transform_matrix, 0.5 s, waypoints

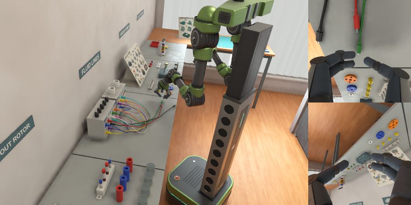R 399 -339 1087, 47 6 -88, 17 97 16, 47, tips 0 -33 130, 12 32 131, -12 31 130. L 445 55 897, 7 -10 -99, 90 44 2, 17, tips 0 18 130, 12 -17 131, -12 -17 131. Base. Camera -547 1418 1895, 52 -67 -53, -76 -65 7
right matrix: -0.867 0.167 0.469 0.399 0.221 0.973 0.061 -0.339 -0.446 0.156 -0.881 1.087; gripper: 0.047; thumb: 0.000 -0.033 0.130; index: 0.012 0.032 0.131; middle: -0.012 0.031 0.130
left matrix: -0.438 0.897 0.068 0.445 0.891 0.442 -0.101 0.055 -0.120 0.016 -0.993 0.897; gripper: 0.017; thumb: 0.000 0.018 0.130; index: 0.012 -0.017 0.131; middle: -0.012 -0.017 0.131
base: 0.000 0.000 0.000

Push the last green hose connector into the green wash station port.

right matrix: -0.867 0.167 0.469 0.398 0.221 0.974 0.060 -0.339 -0.446 0.156 -0.881 1.087; thumb: 0.000 -0.033 0.129; middle: -0.012 0.032 0.130
left matrix: -0.444 0.893 0.075 0.442 0.887 0.450 -0.103 0.062 -0.126 0.020 -0.992 0.856; gripper: 0.018; thumb: 0.000 0.017 0.130
